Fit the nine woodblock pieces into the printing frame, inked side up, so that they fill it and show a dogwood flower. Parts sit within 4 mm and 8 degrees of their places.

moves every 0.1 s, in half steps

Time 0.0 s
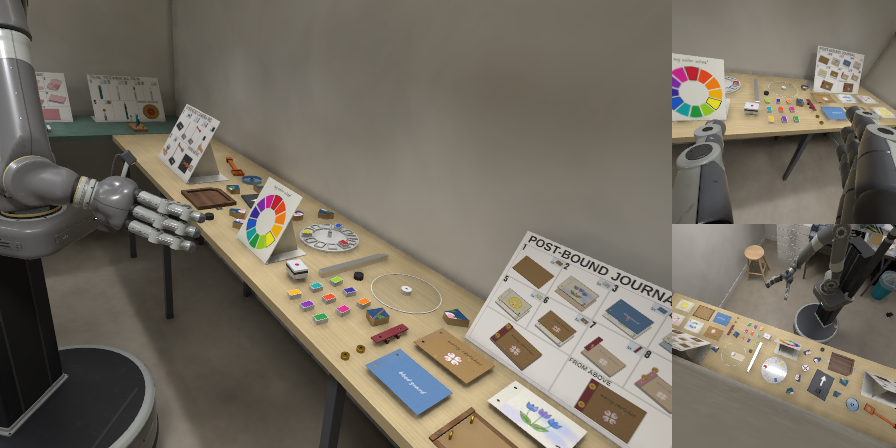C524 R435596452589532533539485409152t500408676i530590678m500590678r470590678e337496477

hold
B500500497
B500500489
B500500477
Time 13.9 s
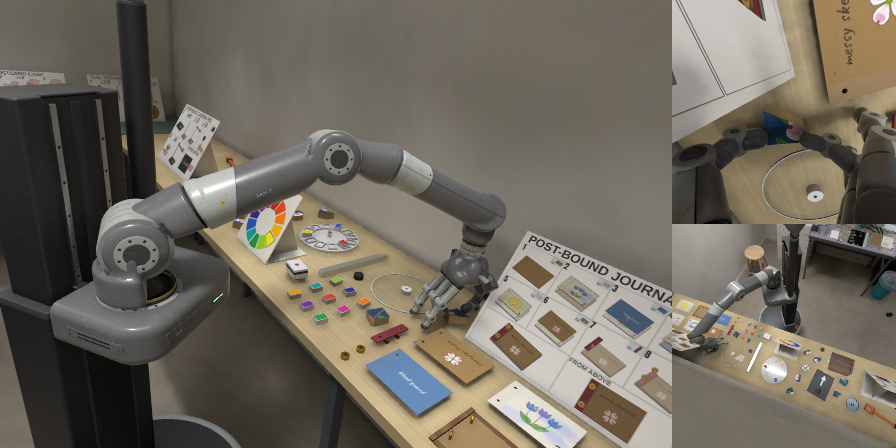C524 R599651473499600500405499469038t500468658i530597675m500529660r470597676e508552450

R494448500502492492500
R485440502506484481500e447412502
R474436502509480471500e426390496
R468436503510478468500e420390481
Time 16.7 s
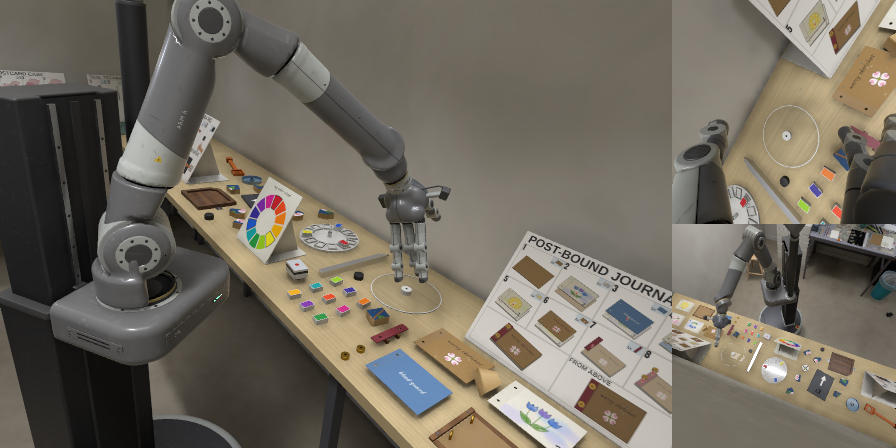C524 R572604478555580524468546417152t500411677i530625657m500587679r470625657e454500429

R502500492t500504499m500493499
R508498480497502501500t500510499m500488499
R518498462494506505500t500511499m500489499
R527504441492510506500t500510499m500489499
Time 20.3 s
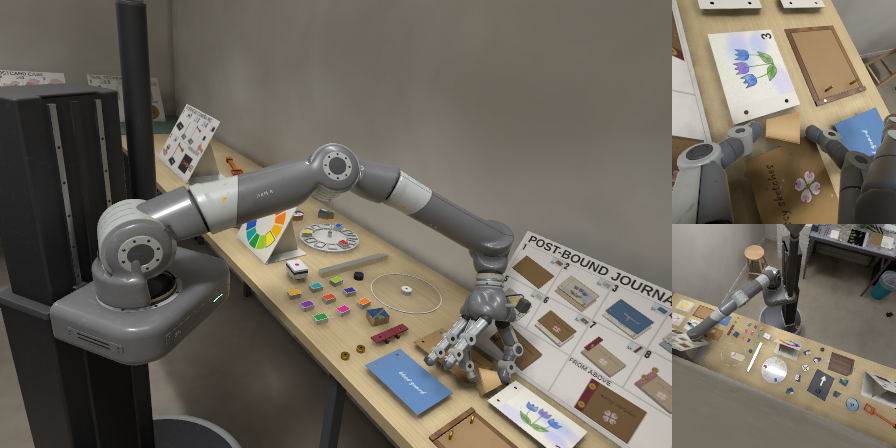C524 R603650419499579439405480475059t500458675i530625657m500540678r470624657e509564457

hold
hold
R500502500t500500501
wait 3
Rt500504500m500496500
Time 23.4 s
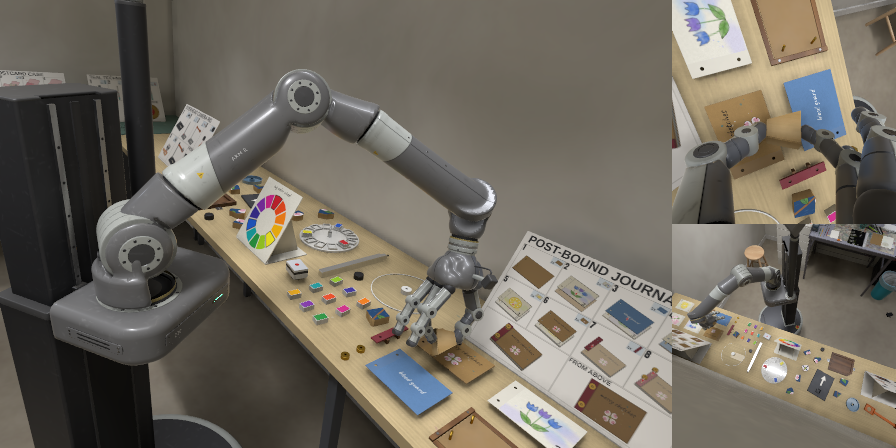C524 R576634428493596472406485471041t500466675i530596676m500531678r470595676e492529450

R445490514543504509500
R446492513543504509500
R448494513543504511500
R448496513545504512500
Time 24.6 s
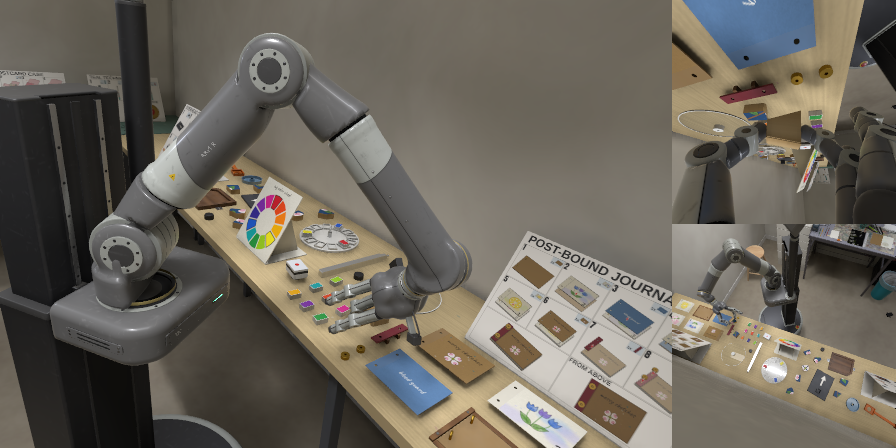C524 R540634440477576561405496469041t500466675i530595676m500531678r470595676e485515416

R440516519533502508500
R440522519527502508500
R440528519521502507500
R448532518511502504500
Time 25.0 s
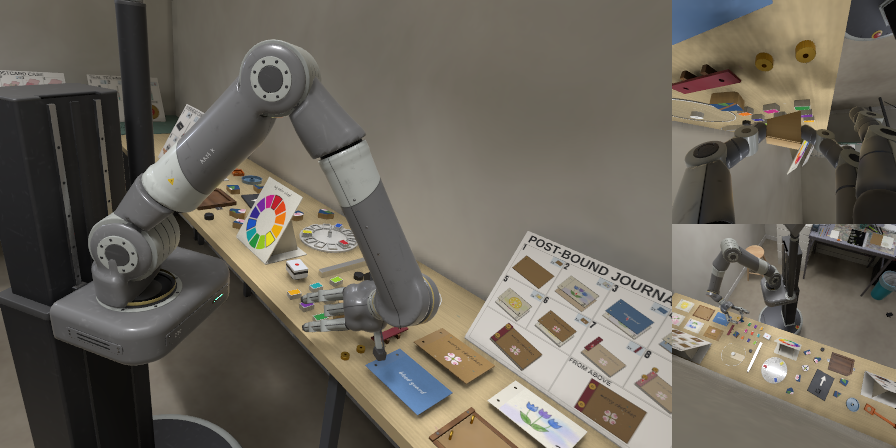C524 R528638444475563573405497470041t500466675i530595676m500531678r470595676e487517411

R462532513506500502500
R477528507
R489522501
R496514501
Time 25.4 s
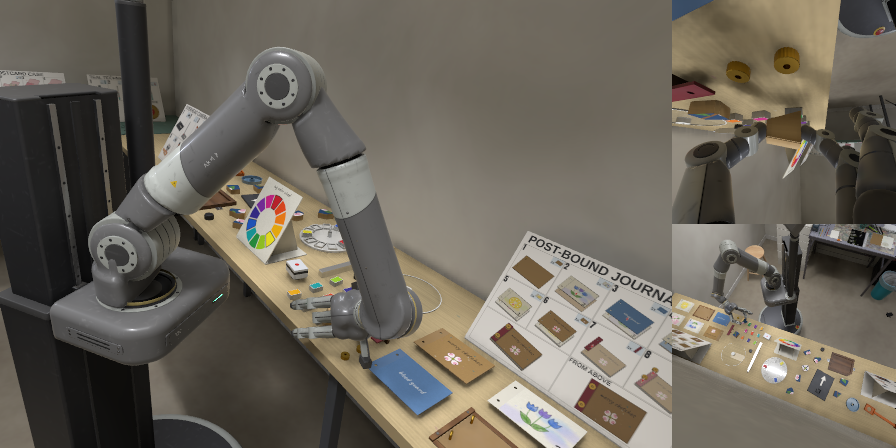C524 R522645446474561575405497470041t500466675i530595676m500531678r470595676e489519410

R497508501
R500504500
hold
hold
hold
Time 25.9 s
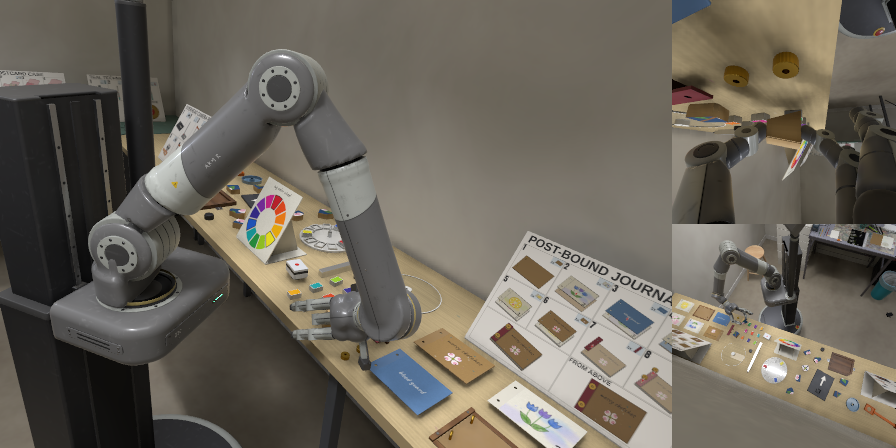C524 R522645446474561575405497470041t500466675i530595676m500531678r470595676e490519410

R500506500
R500512500t500507499m500490498
R500512500
R500510500t500506499m500491498
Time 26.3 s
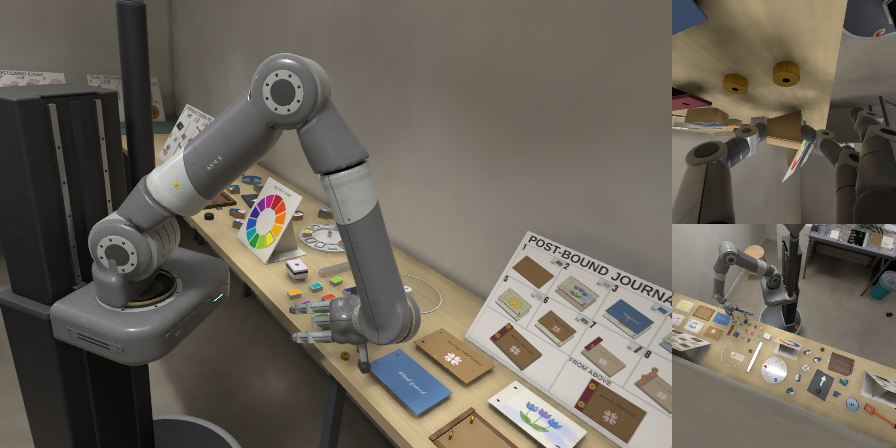C524 R522648446474561575405497470041t500466676i530595676m500531678r470595676e491520410

R500508500
R501506498
R502506494
R503506490
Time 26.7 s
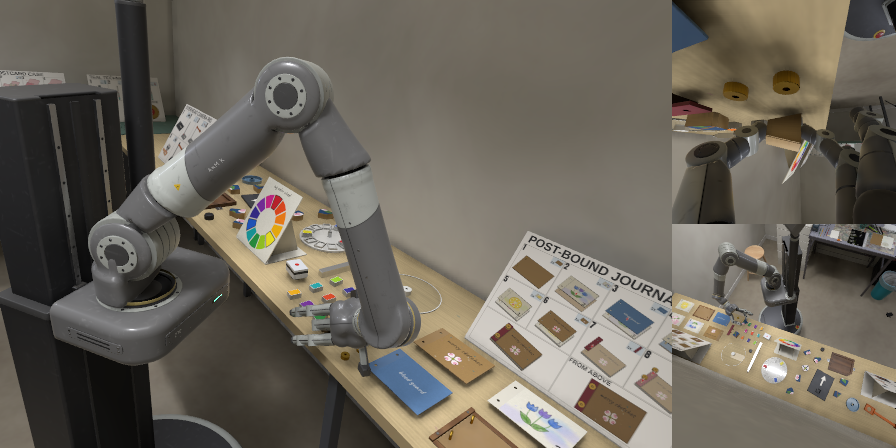C524 R522649446474561575405496470042t500466676i530595676m500531678r470595676e492521410

R502506488
R502504488
R504506489
R503506490
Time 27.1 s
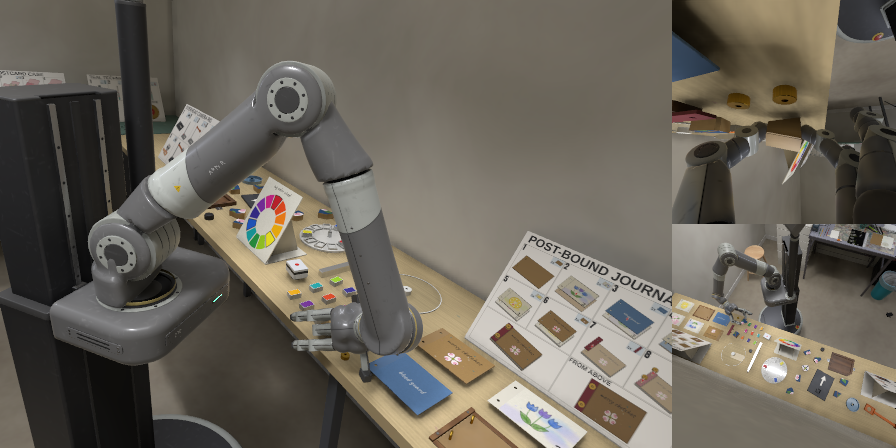C524 R523650443474561575405497470042t500466676i530595676m500531678r470595676e493523409

R503508490
R503508490
R502508492
R502508494
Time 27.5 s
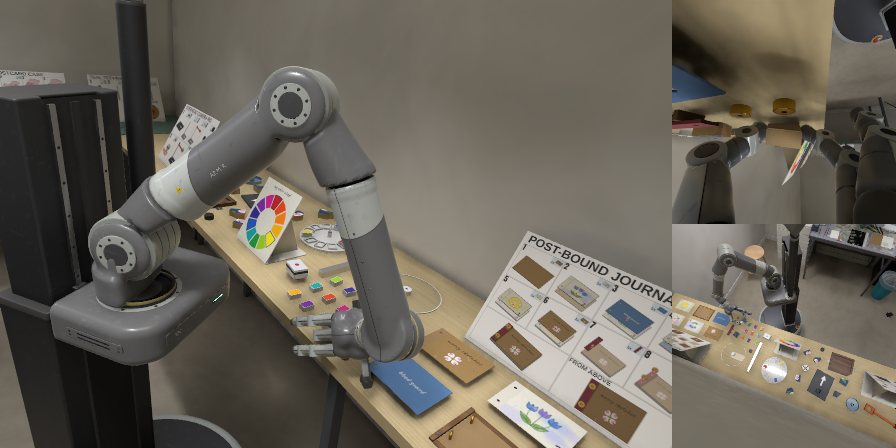C524 R524652441474561575405497470041t500466676i530595676m500531678r470595676e495524407

R501506496
hold
hold
Rt500504499m500493498
Rt500501500m500498500
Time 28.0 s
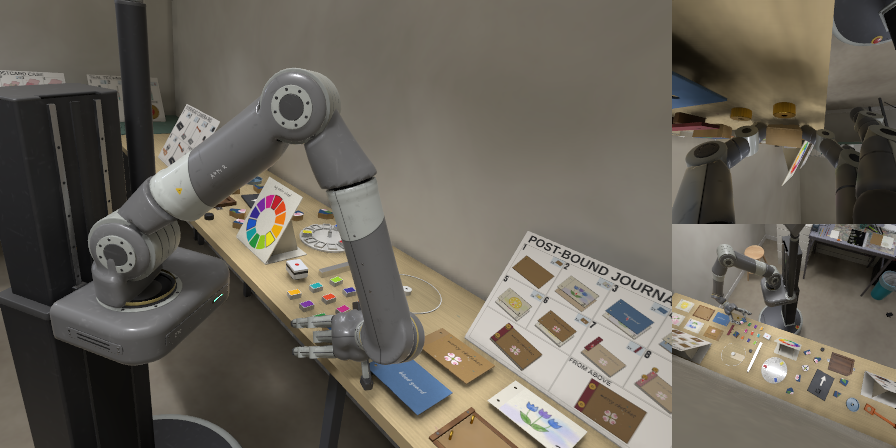C524 R524652441474561575405497470042t500466676i530595676m500531678r470595676e495525407

Rt500499500m500501500
Rt500498500m500502500
Rt500496500m500503500
R500500500t500495500m500504500
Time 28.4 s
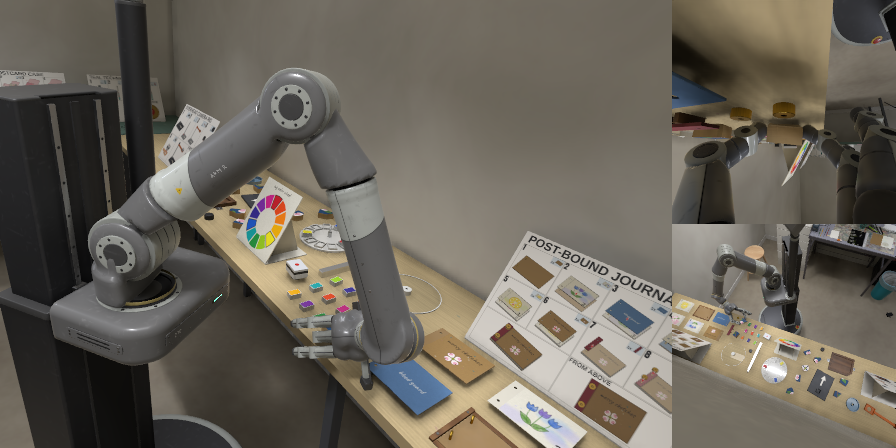C524 R524652441474561575405497470046t500465676i530595676m500534678r470595676e495525407

Rt500492500i500515492m500505500r500514493
Rt500492500i500517491r500517491
Rt500493500i500517490r500519488
Rt500495500i500516489r500516489
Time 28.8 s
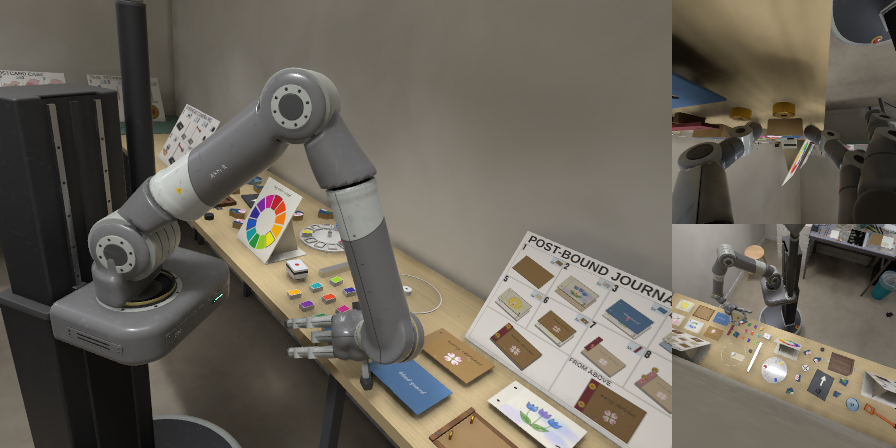C524 R524652441474561575405497470058t500457676i530611667m500538678r470612667e495525407

Ri500514490r500513490
Ri500511491
Rr500505496
Rt500500501i500502498
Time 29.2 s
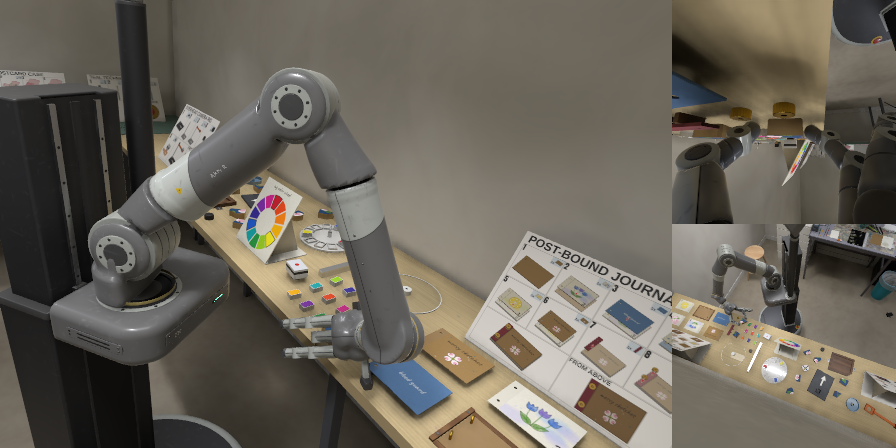C524 R524652441474561575405497470059t500456675i530621660m500539678r470623658e495525407

Rr500502498
R500498500t500501501i500503497
R500492500i500505496
R500484500t500502500
R498470499t500502500
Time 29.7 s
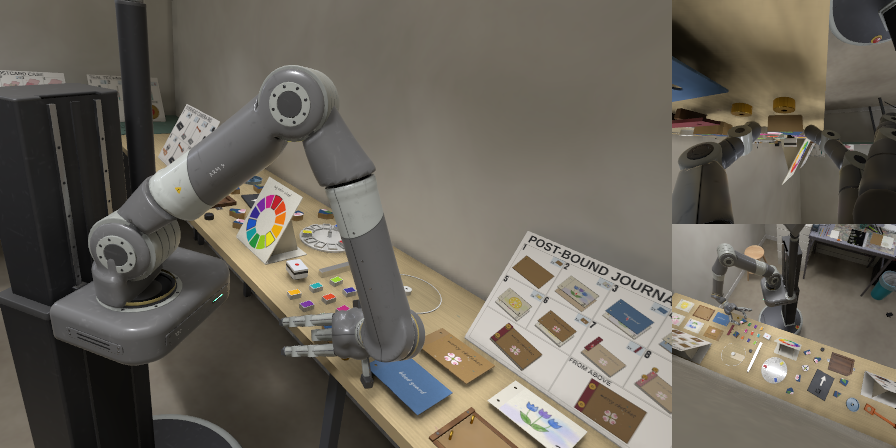C524 R524651441474561575405497470059t500457676i530623658m500539678r470624657e494523407

R500460500498500499500i500501499
R499458502489500496500
R498462506476498495500
R497468510464496493500
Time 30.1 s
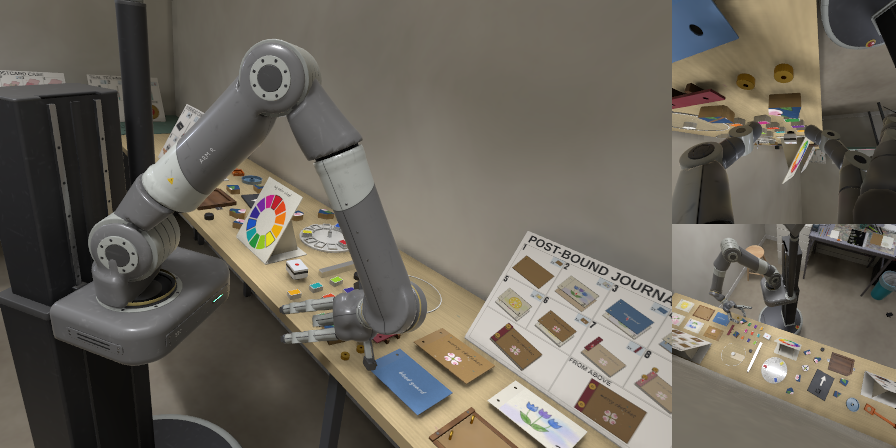C524 R524642441476569569405496470057t500458676i530625657m500539678r470625657e485515412

R499476510457496491500
R499482510453498490500
R498484512454498488500
R496484513453496490500
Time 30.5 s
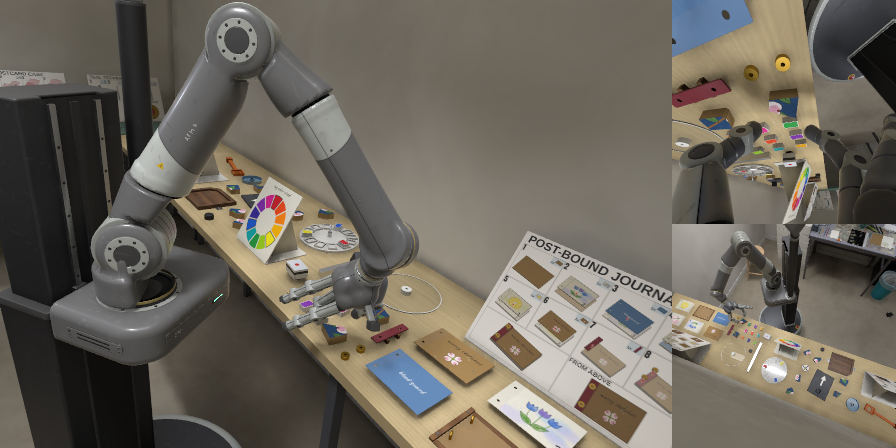C524 R523638443481589542405493470057t500458676i530625657m500539678r470625657e469505423

R498486514453496490500
R499494516455498490500
R497500516459498491500
R498506512465498491500
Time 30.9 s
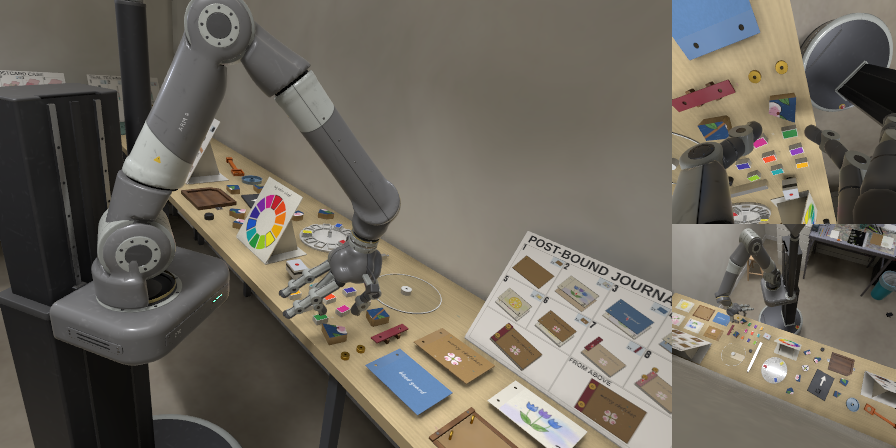C524 R523637445487599510405490471057t500458676i530625657m500539678r470625657e459502431

R500510508473498492500
R499514504484498497500
R500516500
R501512498498500499500
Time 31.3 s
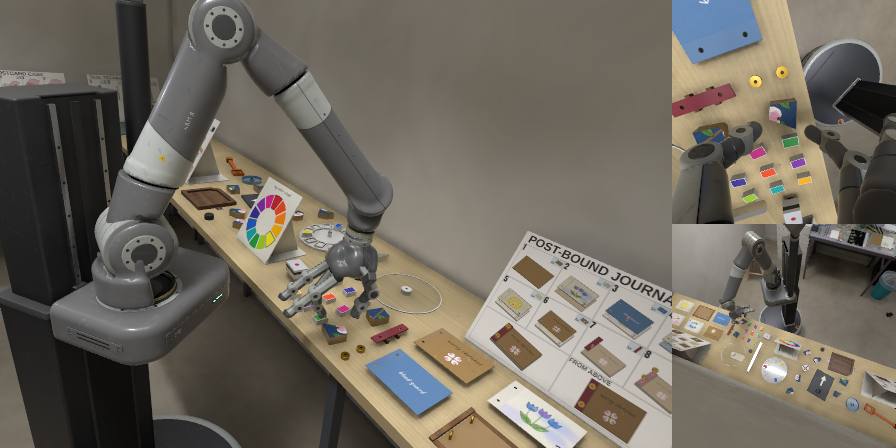C524 R523639446490599498405490471057t500458676i530625657m500539678r470625657e459503435

hold
hold
R500500500
hold
hold
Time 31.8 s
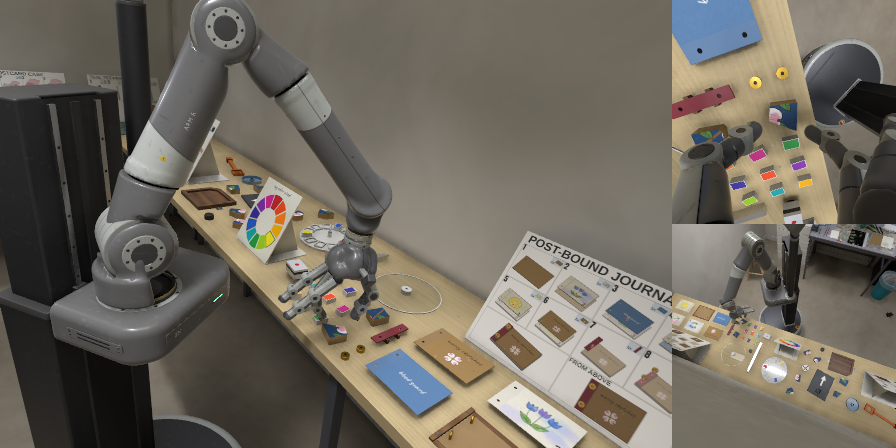C524 R523640446490599497405490471057t500458676i530625657m500539678r470625657e459503436

R498510499t500499500m500502500
R497520497
R497532497
R497540497
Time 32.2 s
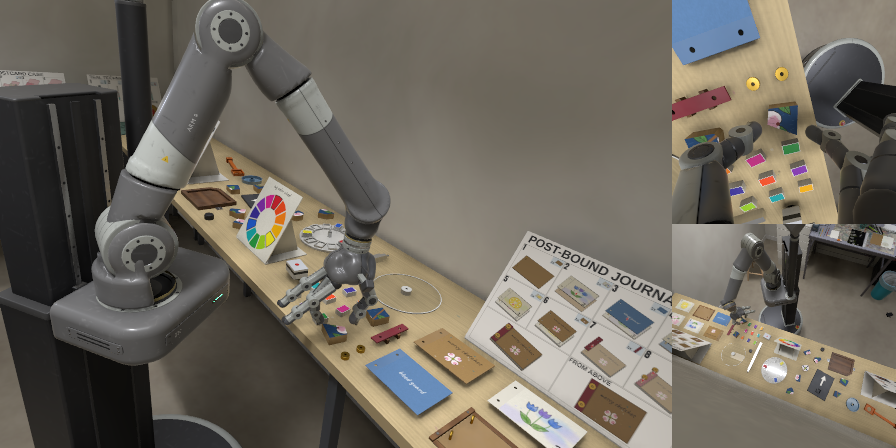C524 R522643446490599497405490471059t500458676i530625657m500540678r470625657e462504437

R498540499
R498532499
R498520499
R500510500
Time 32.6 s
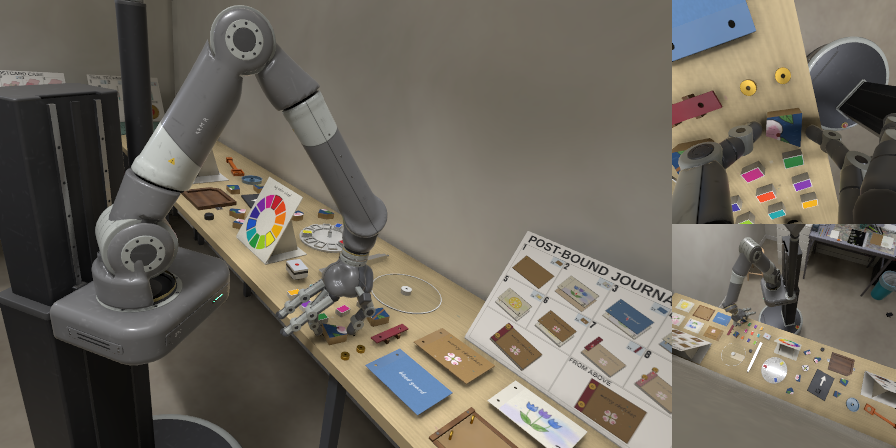C524 R522651445491600497405490471059t500458676i530625657m500540678r470625657e466506439

R498508499t500499500
R498508499
hold
Rt500498500
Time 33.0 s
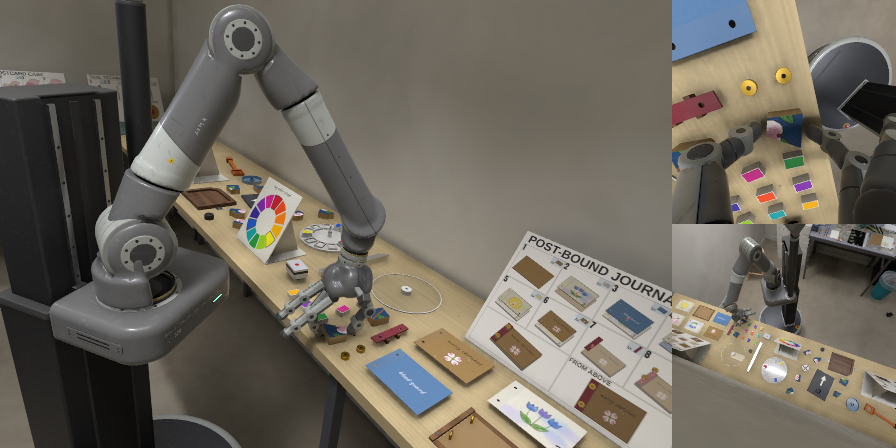C524 R522651445492600498405491471059t500458675i530625657m500540678r470625657e465506439

hold
hold
R498504499t500497501
R498502499
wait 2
Rt500503501m500496500
Rt500511500m500488500
Rt500512500m500488500
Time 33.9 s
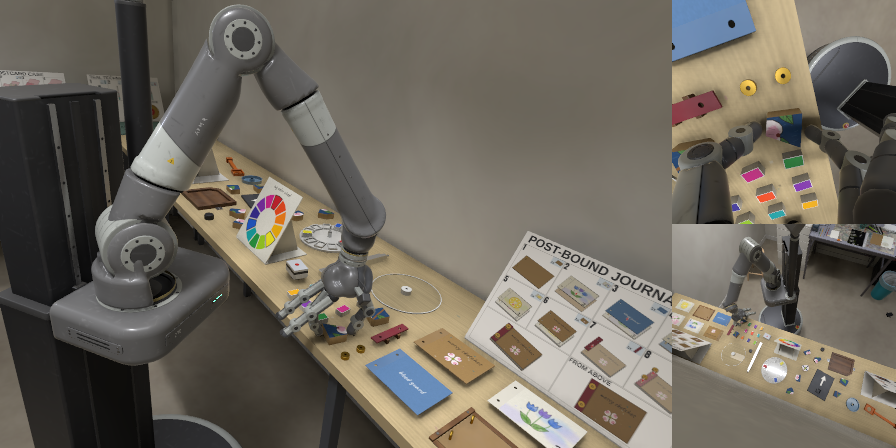C524 R522651445491600498405491471058t500458676i530625657m500539678r470625657e465506439

Rt500512500m500488500
Rm500492500
Rt500502499i500499501m500494498r500499501
Rt500506498i500495505m500489496r500496504
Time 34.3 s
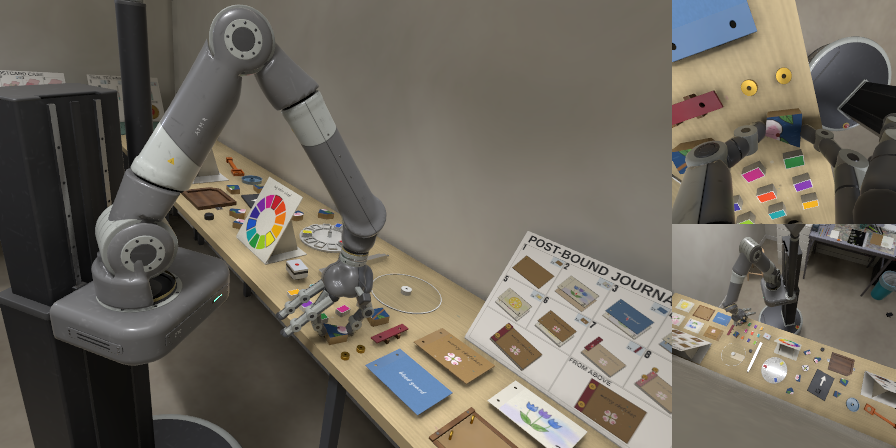C524 R522651445491600498405491471043t500464677i530624657m500531679r470625657e465506439

Rt500508497i500493506m500485495r500493506
Ri500492507m500486496r500493506
Rt500510498i500490507r500492506
Ri500493505r500492506
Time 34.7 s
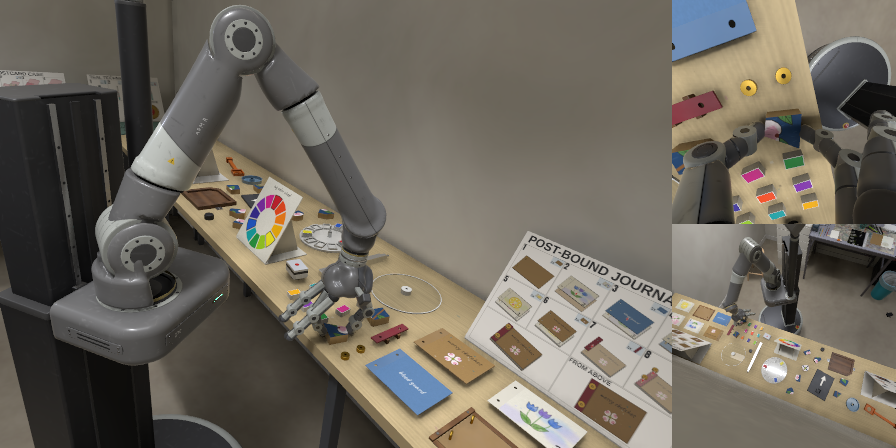C524 R522651445491600498405491471042t500464676i530615665m500530678r470617663e466506439

Ri500494504r500492506
Ri500492505r500492505
R498502499r500492505
R498494499i500494504r500492505
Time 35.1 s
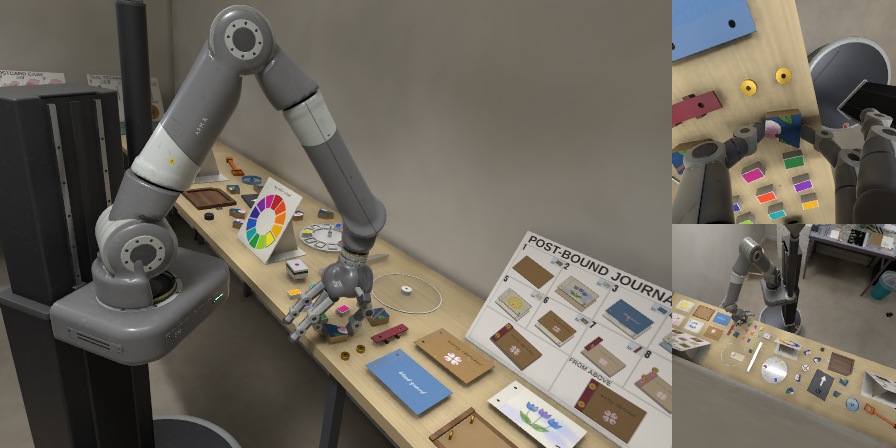C524 R522651445491600498405491471042t500464676i530606671m500530678r470607670e466506439

R498484499i500495502r500492505
R500468500500498500500m500486496r500492504
R499456502501494498500
R502446507505482489500i500496502r500496502
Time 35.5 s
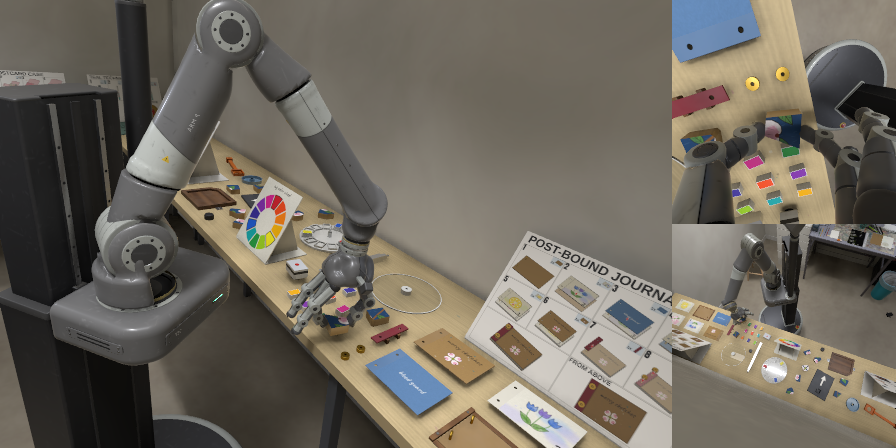C524 R522643446493600498406492467042t500464676i530600674m500530678r470598675e461504437

R507440513510472480500i500494503r500496502
R507438517510466476500
R509442519508464475500
R512448523506462473500
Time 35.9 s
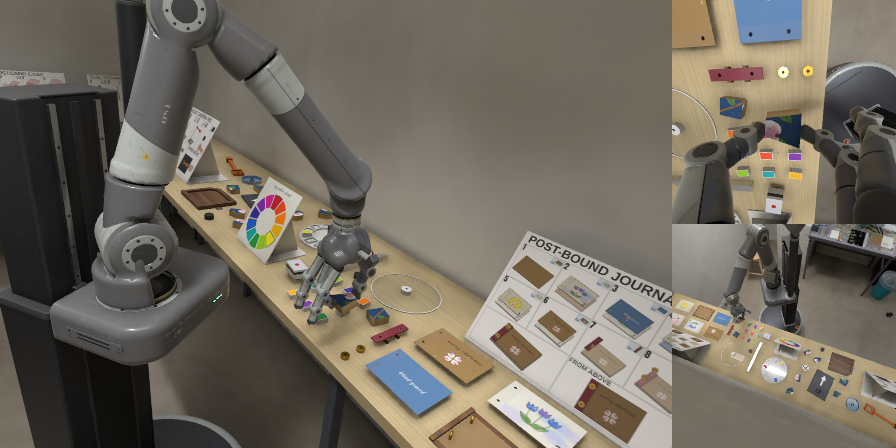C524 R525630450511599505418512444042t500464676i530595676m500530678r470595677e446498427

R512450523504462472500
R511452524501460475500
R513452527499460477500
R515454526496460478500
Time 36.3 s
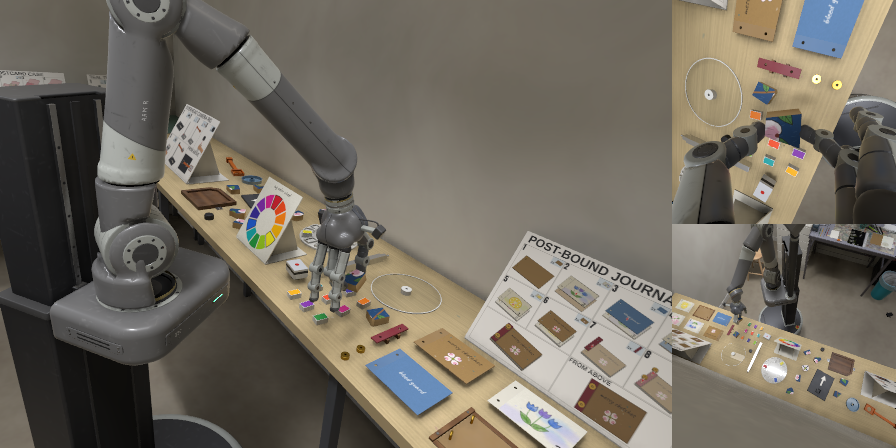C524 R528620456527596511442526422042t500464676i530595676m500530678r470595677e435495420

R515454526494458477500
R516454528492458479500
R516454528491458482500
R516456528490458484500
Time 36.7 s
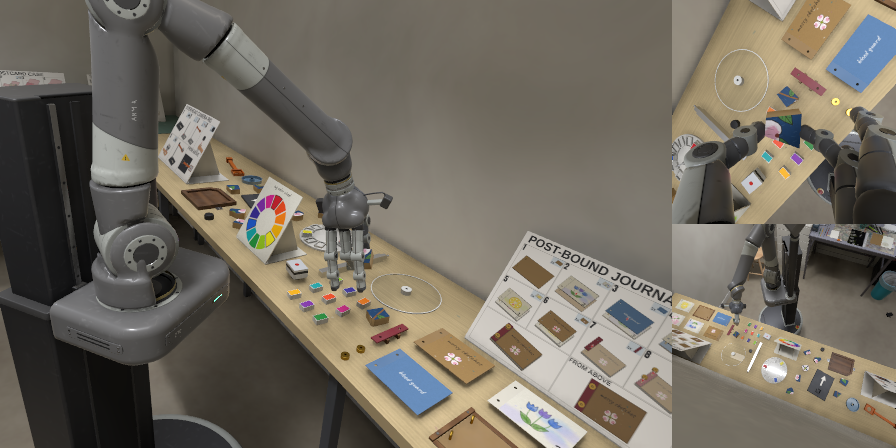C524 R532609462536592516475526407042t500464676i530595676m500530678r470595677e430495416

R518456531488458484500
R519456533488458484500
R519456533488458486500
R520456531488458486500
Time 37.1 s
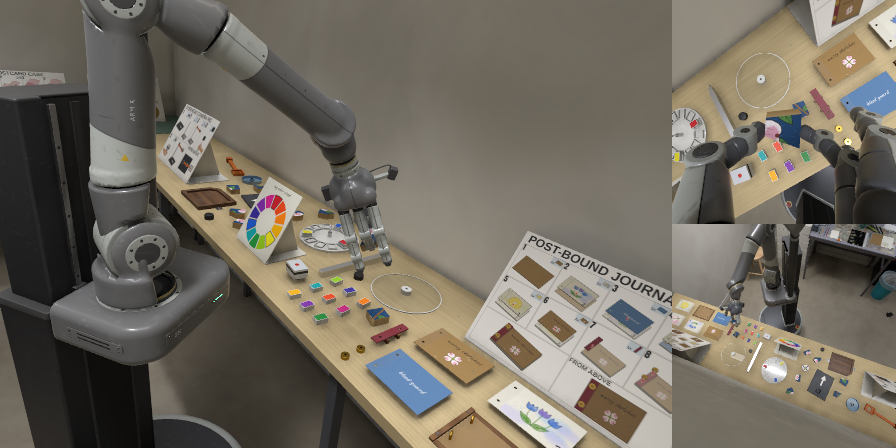C524 R536600469541589520509517402042t500464676i530595676m500530678r470595677e428495415

R519458533488456484500
R522458536489458482500
R524456537489460482500
R523458541489460480500
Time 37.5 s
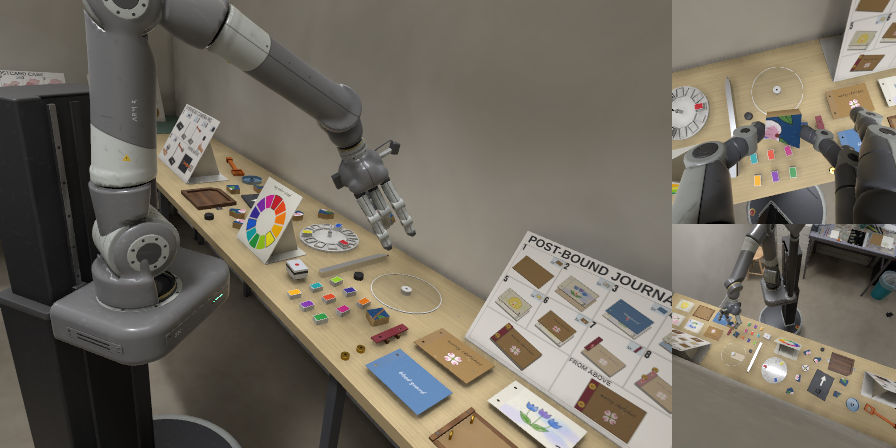C524 R540591476545586525538507408042t500464676i530595676m500530678r470595677e428495415

R525458541488460477500
R526462544489464476500
R528472546490470478500
R525490541493476481500
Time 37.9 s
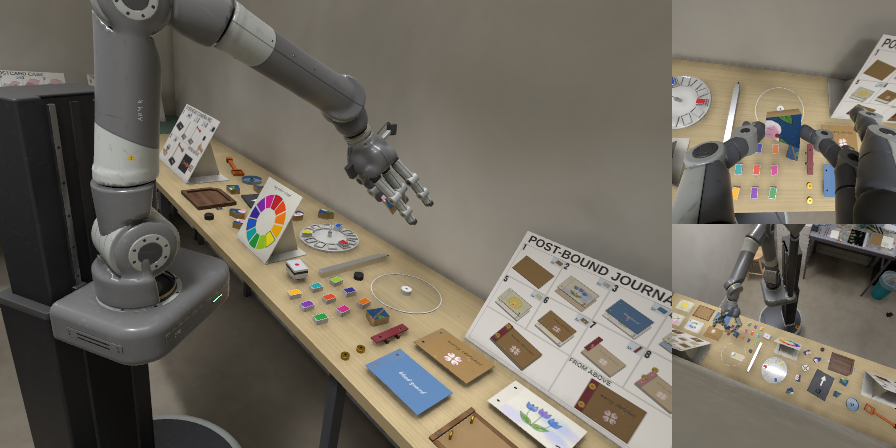C524 R546583486551580530561490422042t500464676i530595676m500530678r470595677e430495417

R519504533494482486500
R511514518495488488500
R504516508498492493500
R500512500499496496500
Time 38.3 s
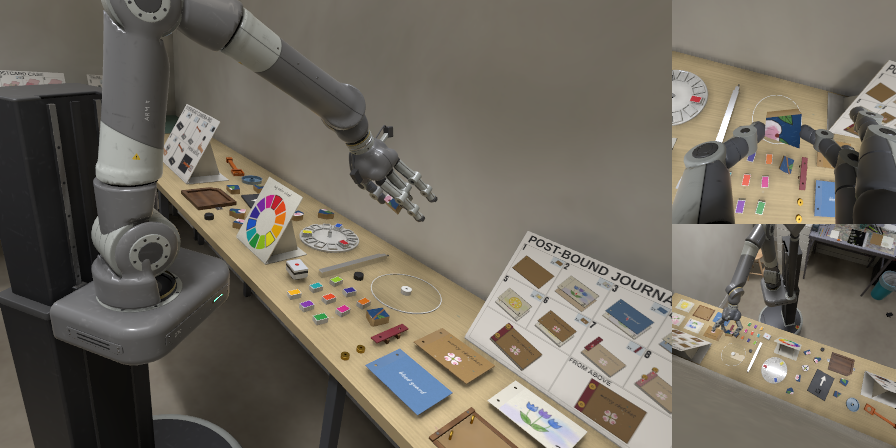C524 R549586491555577533568482429042t500464676i530595676m500530678r470595677e433495420

hold
hold
hold
B500500499
B500500493
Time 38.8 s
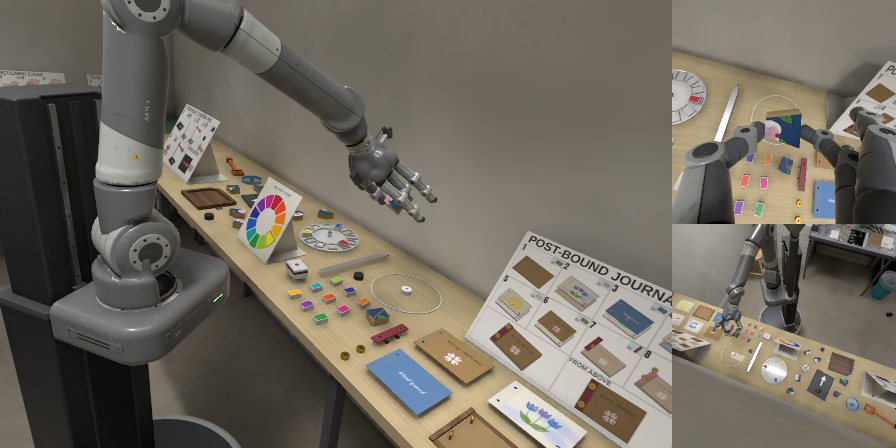C524 R549586491555576533568481430042t500464676i530595676m500530678r470595677e433495420

B500500480
R501500498 B500500466
R501500496 B500500453
B500500443
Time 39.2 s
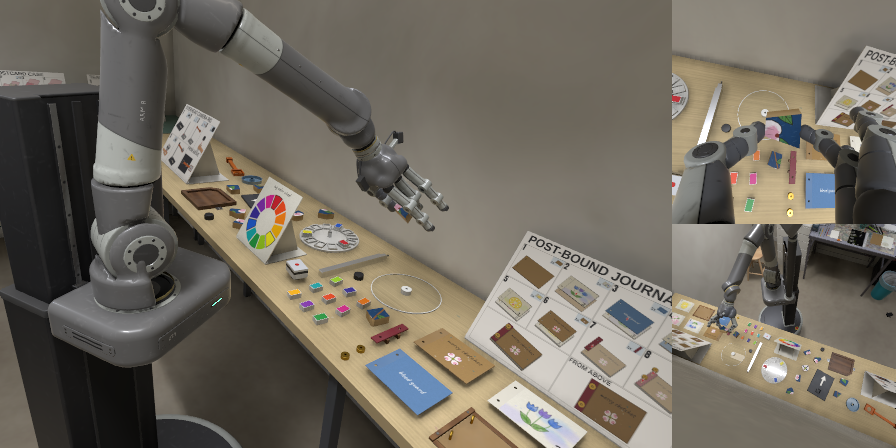C524 R555586477558576528561481423042t500464676i530595677m500530678r470595677e433495418

R501500498 B500500435
R501500498 B500500430
B500500427
B500500427
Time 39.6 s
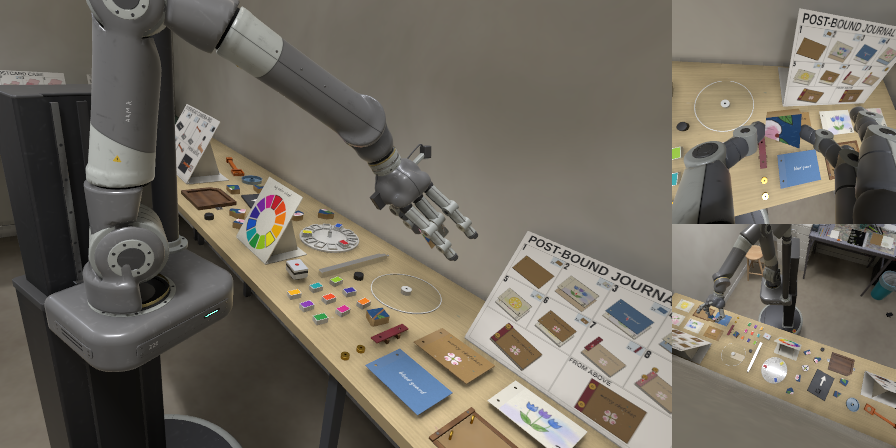C524 R563586450562576517546481413042t500464676i530595677m500530678r470595677e432495414

B500500431
B500500437
B500500446
B500500457
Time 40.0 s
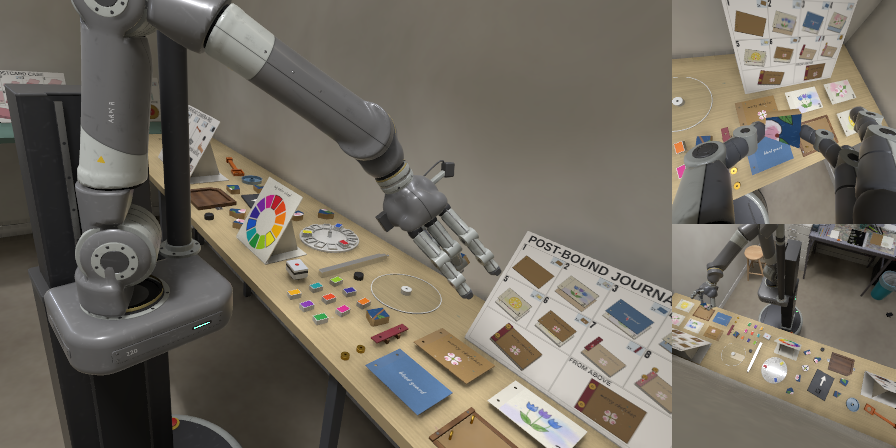C524 R566586416564576503526481405042t500464676i530595677m500530678r470595677e430495410

B500500470
R499500502 B500500484
R501500504 B498500496
B491500500
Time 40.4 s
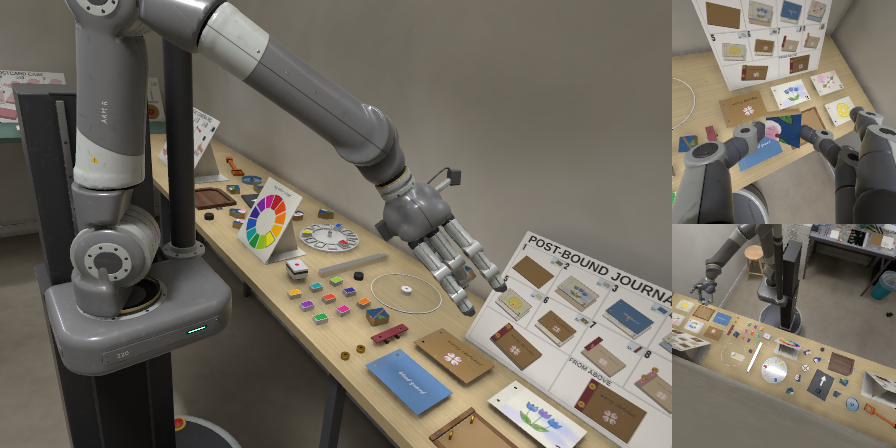C524 R565586407564576499521481404042t500464676i530595677m500530678r470595677e429495409

B481500501
B471500501
B463500501
B455500500
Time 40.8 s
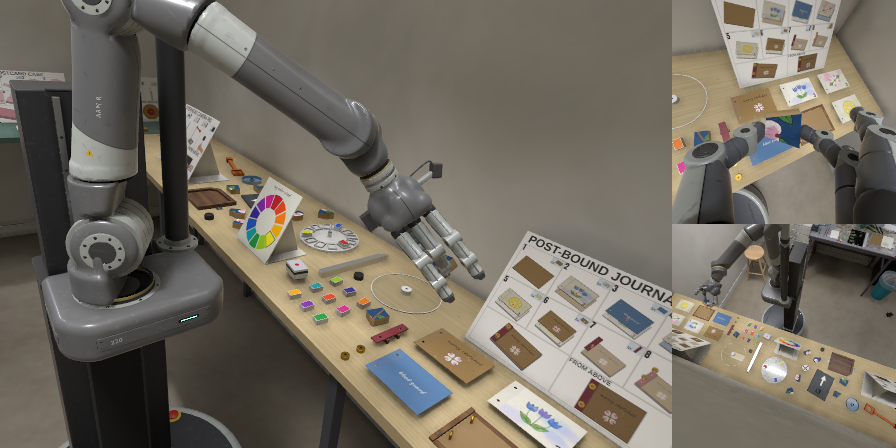C524 R559586415564577499521481404042t500464676i530595677m500530678r470595677e422495418

B447500500
B441500500
R497498501 B437500500
B434500500
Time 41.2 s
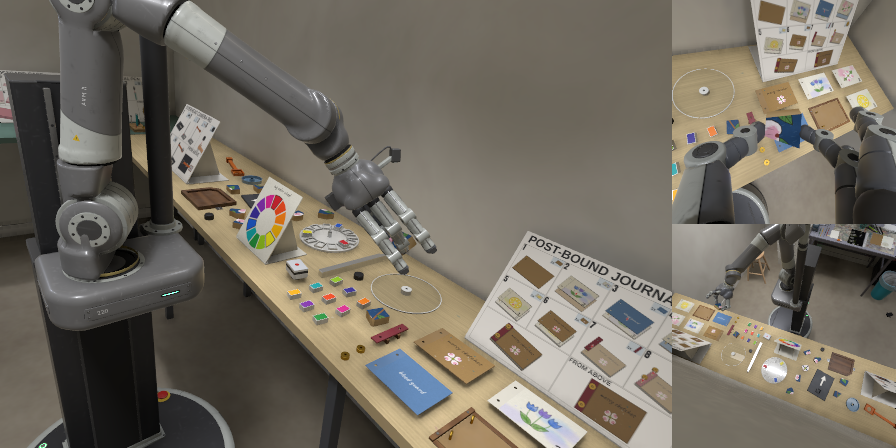C524 R542586436564576499521481404042t500464676i530595677m500530678r470595677e406495437

B432500499
B432500499
B433500500
B437500500
